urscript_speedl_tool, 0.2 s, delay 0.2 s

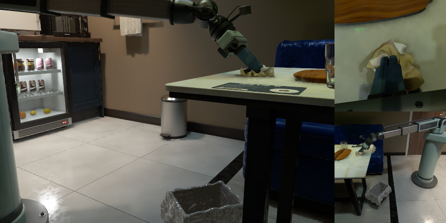R 251 52 789, 61 69 -38, -52 0 -85, 2. Camera 797, 0 22 98, 100 0 0

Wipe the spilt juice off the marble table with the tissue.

speedl(in_tool([0.003, -0.044, 0.003, 0.00, 0.00, 0.00]), a=5)
rq_move(244)
